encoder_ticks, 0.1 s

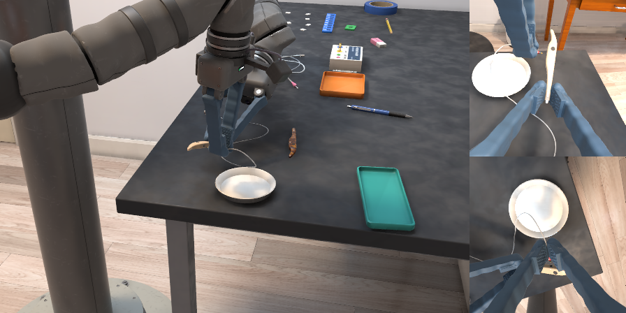R joints 50 24 -56 98 113 -141 114, 487 -105 75, -8 0 -100, 0 -100 0, 0. L joints 42 37 -72 100 108 -45 136, 446 -44 46, 0 -85 -53, -100 1 -1, 6. Camera 870 -792 487, -40 78 -48, 89 46 0
2612,2319,1406,3168,3332,449,3340,0,2529,2466,1232,3184,3275,1533,3595,6

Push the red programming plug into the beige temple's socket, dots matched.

2614,2322,1403,3172,3335,451,3349,0,2492,2459,1263,3160,3333,1536,3511,0
